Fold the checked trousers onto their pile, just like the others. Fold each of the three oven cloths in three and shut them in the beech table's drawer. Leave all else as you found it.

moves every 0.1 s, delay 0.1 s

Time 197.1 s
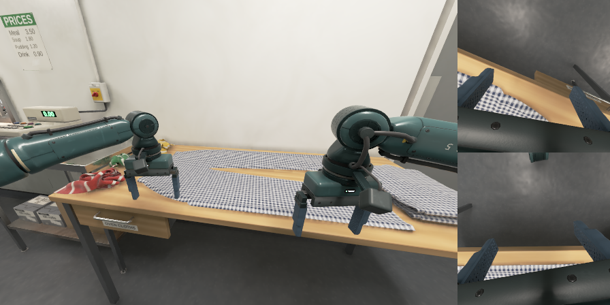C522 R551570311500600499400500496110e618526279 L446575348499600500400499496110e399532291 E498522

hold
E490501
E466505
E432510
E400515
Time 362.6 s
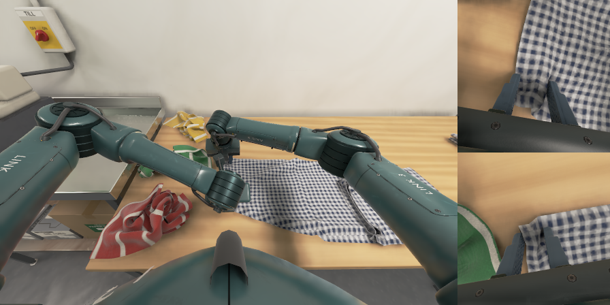C543 R499615358507596525600493502029e561557311 L501613321503587549600496502036e430543311 E500543

R504505500 L505504500
R503505501500500500495 L505504501500501499492
R503505501 L505505500
R503505501500500500495 L505505500499500500493
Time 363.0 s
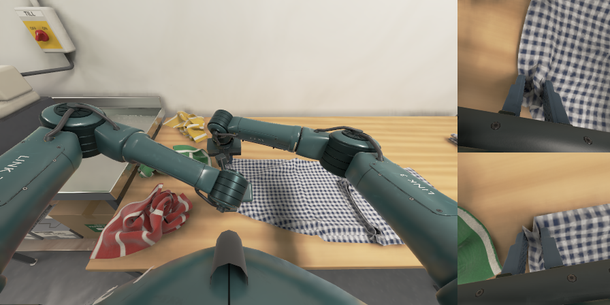C543 R500615358507597525600493501020e563557311 L503613321504587549600495501023e431544312 E500543

R504505501 L505504500
R504505501499500501492 L505504501499500500492
R505505501499500500492 L505504501499500499492
R504506501500500500495 L505505500499500500495
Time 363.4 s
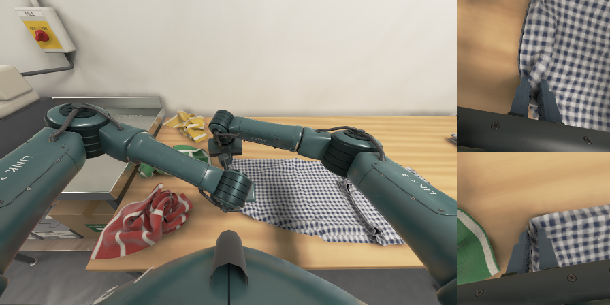C543 R501615358507597525600493501010e564557311 L505613321503587549600495502010e433544312 E500543

R503506501500500500500 L503505500499501500495
hold
hold
R502505502
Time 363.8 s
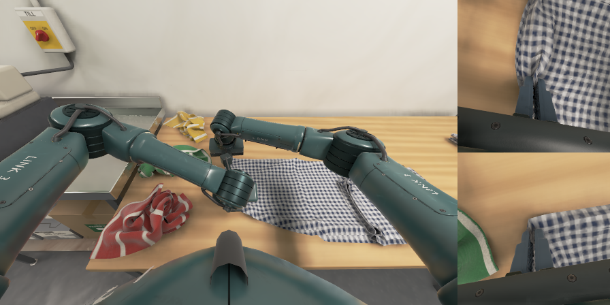C543 R501615358506597525600493501006e565557310 L506613321504587549600495501005e434544312 E500543

L501504500499500500490
R502506501
L501505500
hold
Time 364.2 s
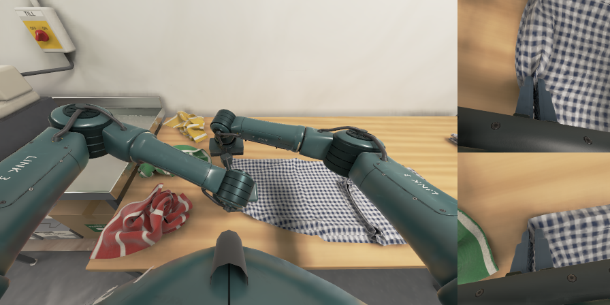C543 R501615357506597525600493501006e565557310 L506613321503587549600496501004e434544312 E500543

hold
R502501502 L501500500
R503495502 L501494500499500499500
R504487502500500501500 L502487500
R504480501 L504481500
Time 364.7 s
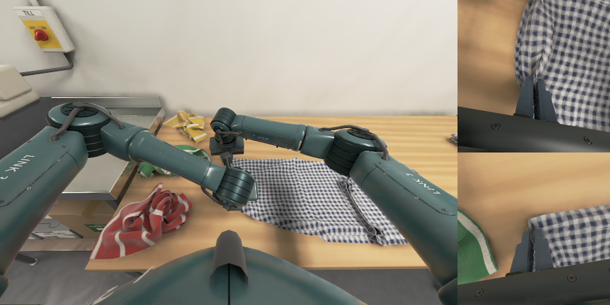C543 R502613357507597525600493501006e565557310 L506611321504588548600495501004e434544311 E500543

R504478500500500501500 L505479500
R505479501500500501500 L505479500
R506479500500500502500 L505479500500500501500
R506479500500500503500 L506480500500500502500
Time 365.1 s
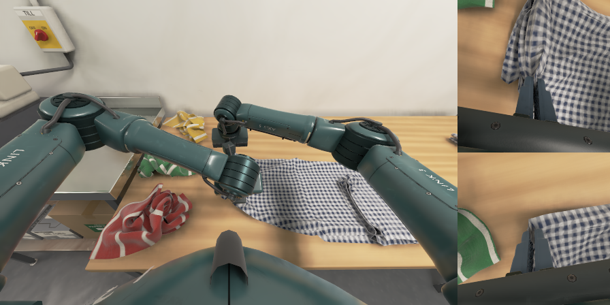C543 R504604357505597525600495501006e568553311 L508603321504588548600495501004e434540312 E500543

R507479501501500503500 L507481501500500503500
R508480501501500503500 L508480501501500503500e513485500
R509481501501499503500 L509480500501500503500e513485500
R510481500500500503500 L510481500501500503500e515486499
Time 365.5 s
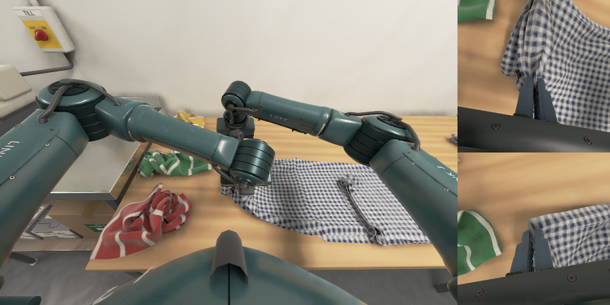C543 R507596358500597526600499501006e573550310 L511594321500587548600499501004e439534312 E500543

R510481500500500503500 L511482500500500503500
R511482500501500503500 L511482500500500503500
R510485501 L509485500
R507490500500500502500 L507490500501500501500
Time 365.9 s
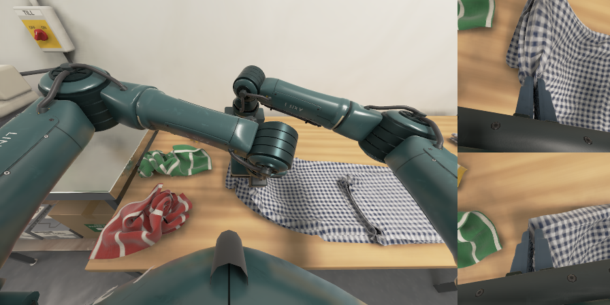C543 R512587358496596526600504501006e579546309 L516586321496587549600503501004e445528311 E500543

R503495500 L503496500
L501499500
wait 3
L500500500
B500499500
L500500500500500501500 B500497500
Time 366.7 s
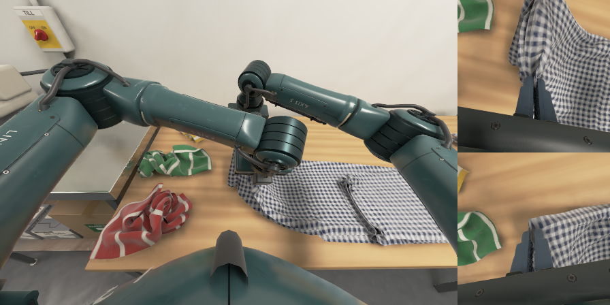C543 R513585358495596526600505501005e581546309 L517584321496587549600504501004e447527311 E500543

B500495500
B500492500
B500489500
B500486500
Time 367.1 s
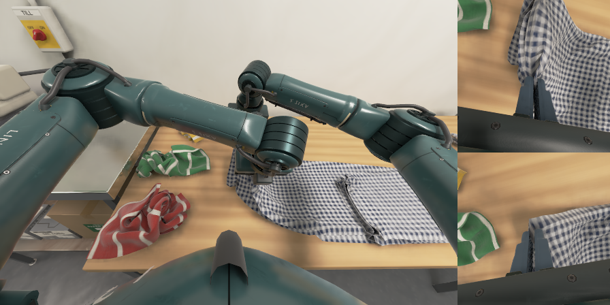C543 R513585358495596526600505501005e581546309 L517584321495587549600505501004e447527311 E500543

B501484500
B501482500
B500479500
B500476500
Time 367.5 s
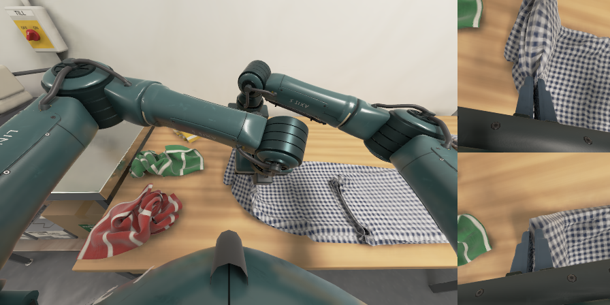C543 R513585358495596526600505501005e581546309 L517584321495587549600505501004e447527311 E500543

B500475501
B501473501
B501471500
B501469500
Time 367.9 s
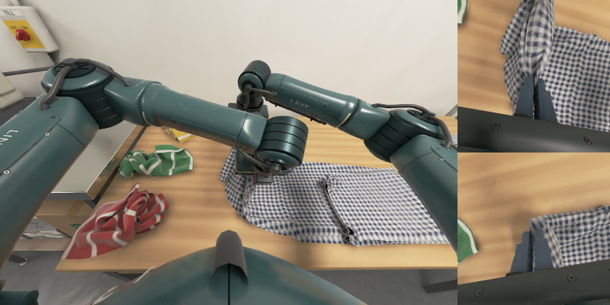C543 R513585358495596526600505501005e581546309 L517584321495587549600505501004e447527311 E500543

B500467500
B500465500
B501464500
B501464501
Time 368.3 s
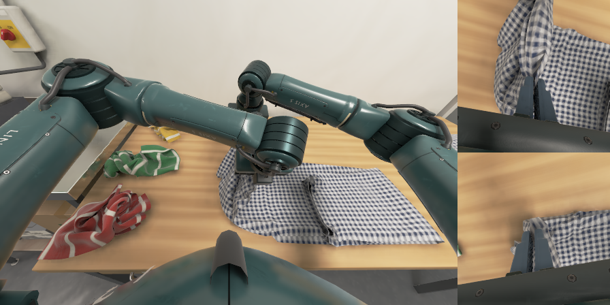C543 R513585358495596526600505501005e581546309 L517584321495587549600505501004e447527311 E500543

B501462501
B500462500
B500461500
B501460500
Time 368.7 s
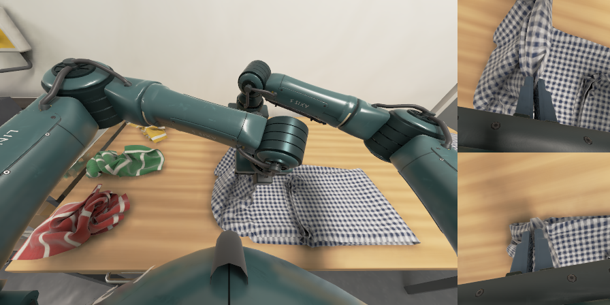C543 R513585358495596526600505501005e581546309 L517584321495587549600505501004e447527311 E500543

B501459500
B501460500
B501460501
B501459501
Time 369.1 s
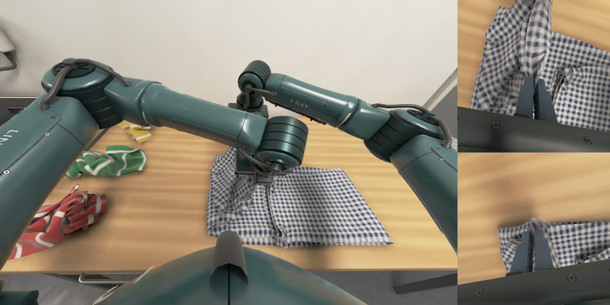C543 R513585358495596526600505501005e580546309 L517584321495587549600505501004e447527311 E500543

B500459500
B500460500
B501461500
B501462501
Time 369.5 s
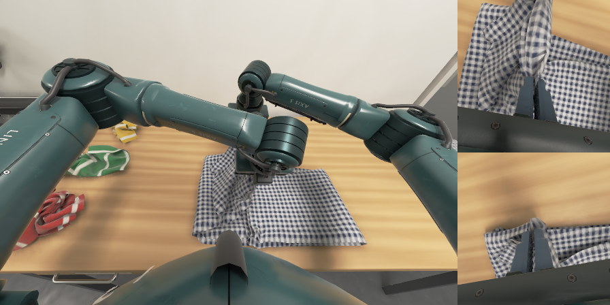C543 R513585358495596526600505501005e581546309 L517584321495587549600505501004e447527311 E500543

B501463501
R500500500 B501465500
B501466500
B500467500
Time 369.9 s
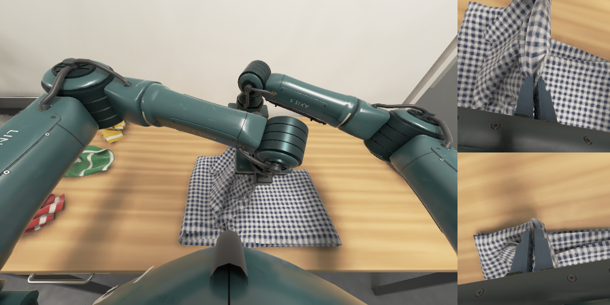C543 R513585358495596526600505501005e581546309 L517584321495587549600505501004e447527311 E500543

B500468500
R500500500501500500500 B500470500
B501472500
B501474501
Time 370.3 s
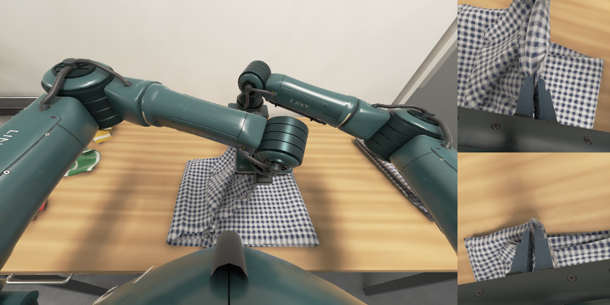C543 R513586358495596526600505501005e580546309 L517584321495587549600505501004e447527311 E500543

B501476501
B500479500
B500481500
B500483500
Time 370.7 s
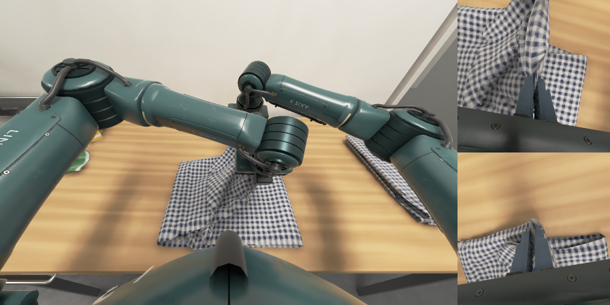C543 R513586358495596527600505501005e581546309 L517584321495587549600505501004e447527311 E500543

B500486500
B500488500
B500491500
B500493500
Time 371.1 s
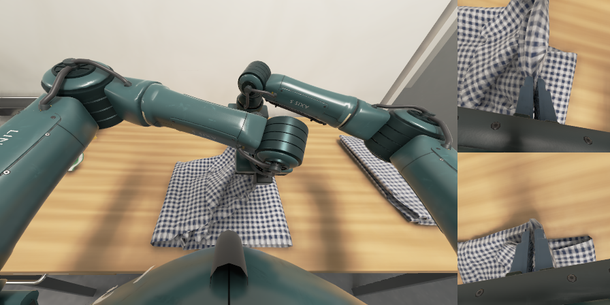C543 R513586358495596527600505501005e581546309 L517584321495587549600505502004e447527311 E500543

hold
hold
hold
hold
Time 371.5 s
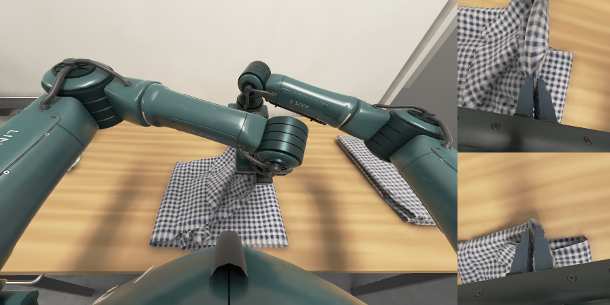C543 R513586358495596527600505501005e581546309 L517584321495587549600505502004e447527311 E500543

hold
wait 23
R504502499500500501500 L503502499500500501500
R508504498500500502500 L506505498500500502500
R513507498500500504500 L509508497500500504500
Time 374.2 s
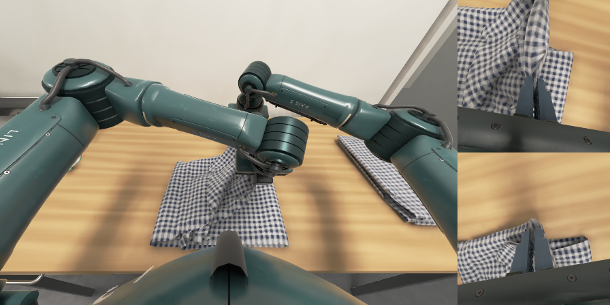C543 R514586358495596527600505501005e582546308 L517584321495587549600505502004e448527311 E500543

R515509498500500505500 L510510497499501505500
R516511498500500505500 L510511497499501505500
R515511497500500505500 L510511497499500505500
R515511497501501505500 L510511497500500505500
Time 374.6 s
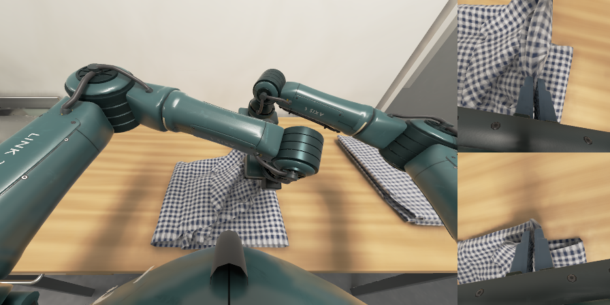C543 R519590357489596526599512501005e589550305 L521588320489587548599512501004e455529311 E500543

R515511498501501505500 L511511497500501504500
R514512498500500504500 L510512497500501504500
R514513498500500504500 L509512497499500504500
R515514498500500505500 L509512497500500504500
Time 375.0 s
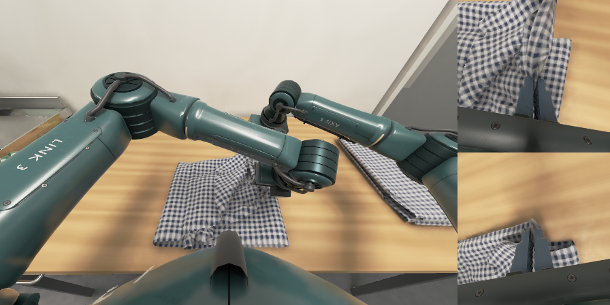C543 R525594355482595527598518500005e597553300 L526593319484586548598518500004e463531309 E500543

R514513499500500505500 L509512497500500504500
R513513499500500505500 L509513498500500504500
R512513499500500505500 L508512498500500504500
R510511499500500504500 L506510498500500503500
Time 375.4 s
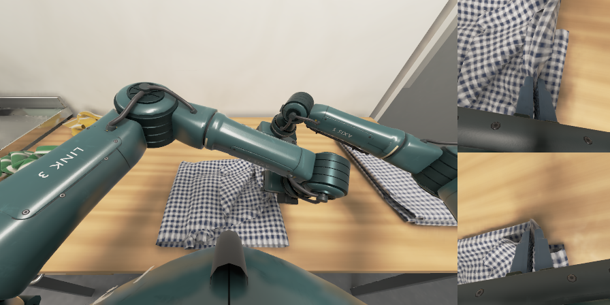C543 R531600354475593526597525500005e604557295 L529599318479585548597524500004e470534307 E500543

R507508499 L504506498500500502500
R503504500501500501500 L502503499
hold
hold
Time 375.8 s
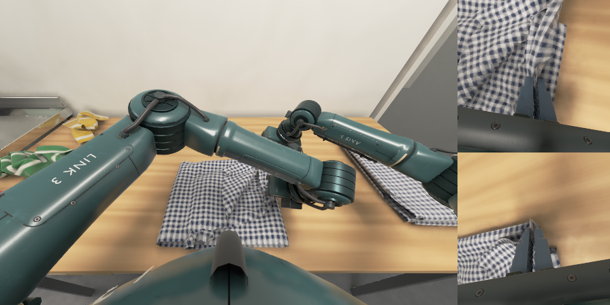C543 R534604354472592527596529500005e607559292 L531602317476584548596527500004e474536306 E500543

hold
L500500500
hold
L501500500
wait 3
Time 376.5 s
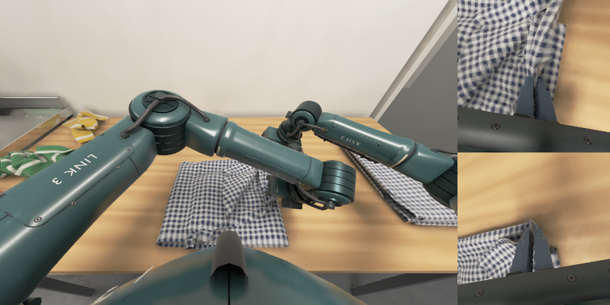C543 R534604354472592527596529500005e607559292 L532602318476584548596527500004e474536306 E500543

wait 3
R503500500500500500535 L503500500500500500536
R506500500 L506500500
R508500500 L508500500
R507500500 L507500500
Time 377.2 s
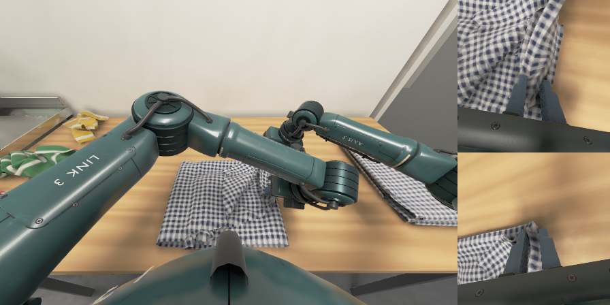C543 R536604354472592527596529500022e608559291 L533602317476584548596527500024e475536306 E500543

R507500500 L506500500
R507500500 L506500500
L504500500
L502500500
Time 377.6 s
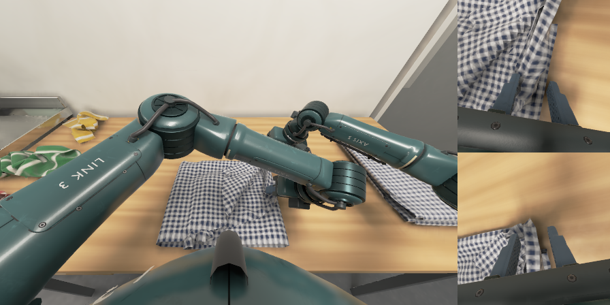C543 R539604354472592527596529500040e610559290 L536602318476584548596527500040e478537304 E500543

hold
hold
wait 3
R499505500500500496500 L499503500500500497500
R498509500500500492500 L498507500500500493500
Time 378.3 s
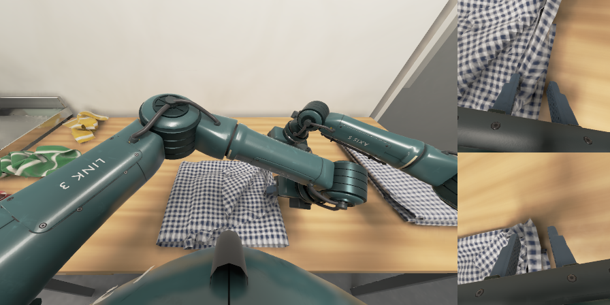C543 R539604354472592527596529500040e610559289 L536602317476584548596527500040e478537304 E500543

R498511500499500488500 L499509501500500488500
R501510500499500486500 L501508500500500486500
R505508499500500489500 L506506499500500488500
R509505500500500493500 L511504500500500492500
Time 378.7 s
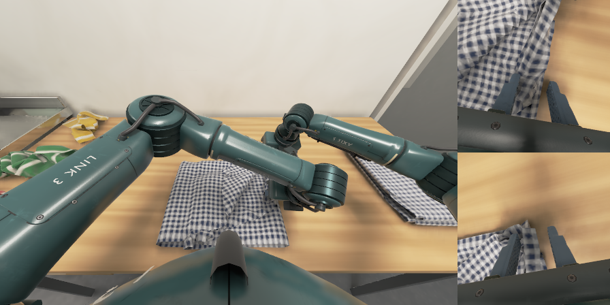C543 R539608354488596526599512501040e605558294 L536606317491587548599510500040e472539307 E500543

R514503500500500495500 L516502500500500494500
R516502500500500495500 L519501500500500494500
R516502499500500496500 L519501500500500494500
R516502500500500497500 L520501500500500494500
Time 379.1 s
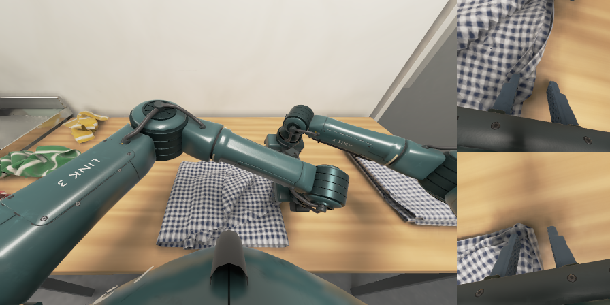C543 R545610354496596526600504501040e605558294 L543606318499588548600501500040e472541307 E500543

R516502500500500497500 L519502500500500495500
R517501500500500497500 L519501500500500496500
R516501500500500497500 L517501500500500496500
R515500500 L514501500500500496500
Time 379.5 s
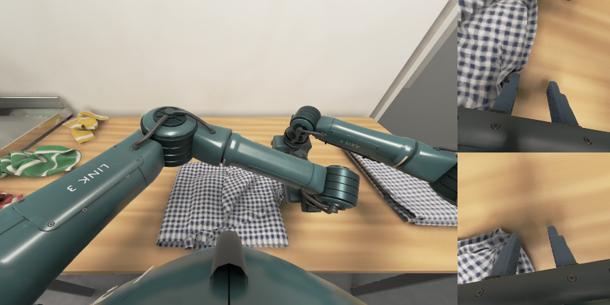C543 R552610354500596526600500501040e608557291 L551607318505588548600494500040e476543305 E500543

R512500500500500499500 L508500500
R510499500 L503499500499500499500
R508497501 L500498500
R508495501 L500497500
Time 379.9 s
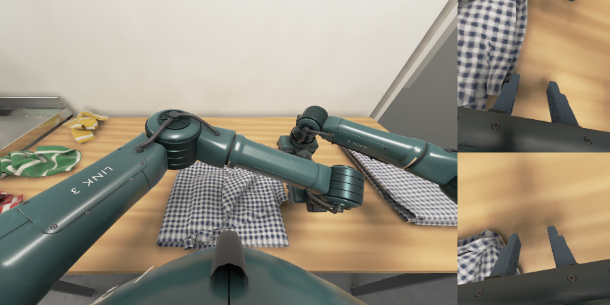C543 R557610354501596526600498501040e611556289 L554607318508588547600491501040e478544304 E500543

R508494500 L500495500
R508492500 L499493500499500500500
R507490501 L498491500
R506489501 L498490500499500501500
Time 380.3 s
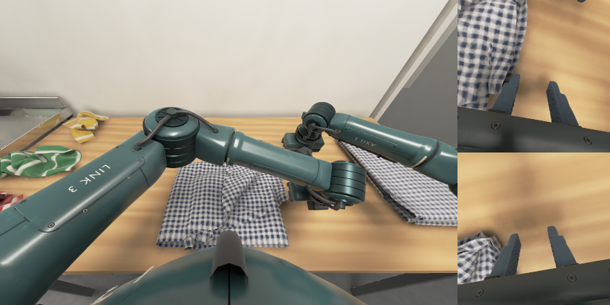C543 R560607354501596526600498501040e613555288 L554604318508588546600491501040e477543305 E500543

R507487500 L497489500
R506486500 L497488500499501500500
R505484500500500501500 L496487501
R505483500 L495486501499500501500
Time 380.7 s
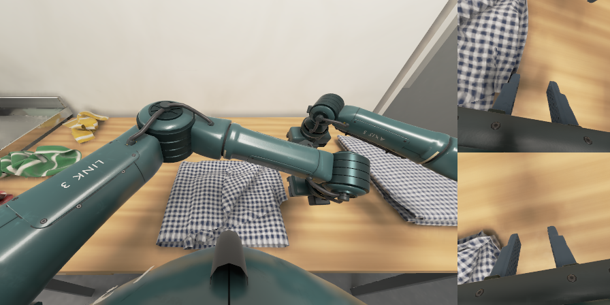C543 R562602354501596526600499501040e614553287 L553600317508589545600491500040e476540305 E500543

R505482500 L495484501
R503481500e502489500 L494483500
R502478501 L492482501499500500500
R502479500 L491482502
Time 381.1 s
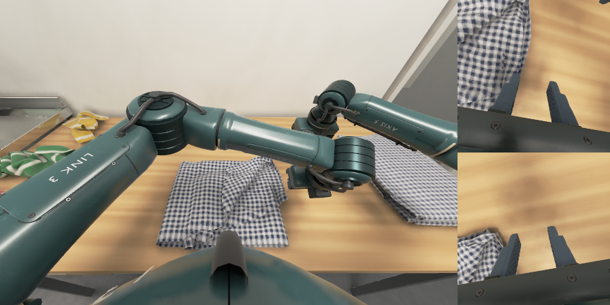C543 R564593354500596526600499500040e615549286 L550593318507589545600492500040e473537306 E500543

R501483500 L492485502
R501488500 L494489500
R500494500
L500498500
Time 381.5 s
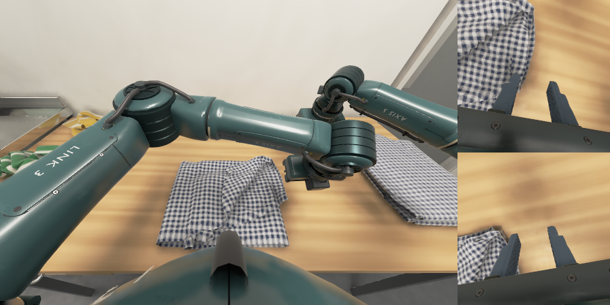C543 R565587355501596526600499500040e616546287 L547587318507589544600492500040e470533307 E500543

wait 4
R501500500
hold
hold
hold
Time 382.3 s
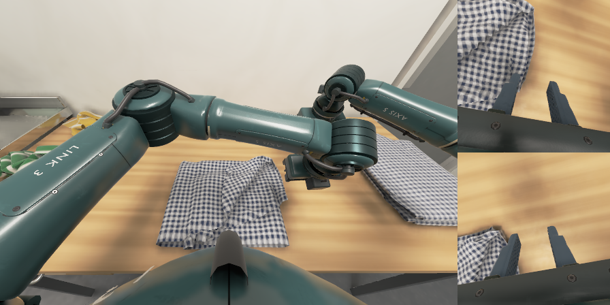C543 R565586354501596526600499500040e616546287 L547586318507590544600492500040e470533307 E500543

R496499500500501501494 L490499500499500501500
R492498499500503501500 L479497499498500501500
R486497498499504501500 L467494500498500501500
R483497498499504501500 L460493499497500501500
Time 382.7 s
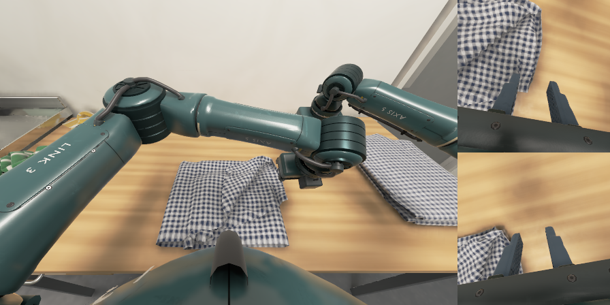C543 R563586354500597526600500498034e615546287 L541586318506590542600493500040e466533309 E500543

R481497499499505502500 L456493499497500501500
R481497498499505502500 L456494498497500502500
R482497498498505501500 L457494498497500502500
R481498497498504501500 L456494498497500502500
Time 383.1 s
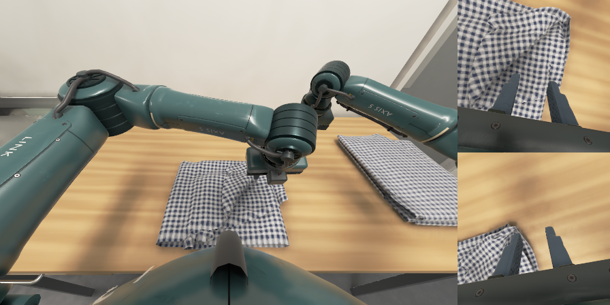C543 R555585353500597525600502491034e611546291 L523583317505592539600495500040e449531311 E500543

R481499497499505501500 L456495499498500502500
R480499497499505502500 L456495498497500502500
R480499497499505502500 L457496498497500502500e459495492
R481499497499505501500 L457497498497500502500
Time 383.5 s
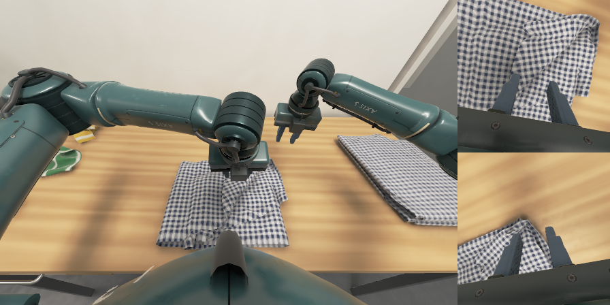C543 R547584352500597523598504483034e606546296 L504580316503594535600497500040e431530311 E500543

R481500496499504501500 L457497497497500502500
R481500496499504501500 L457497497497500501500
R480500496499505502500 L456498498497500501500
R480500496499505501500 L457499498497500502500
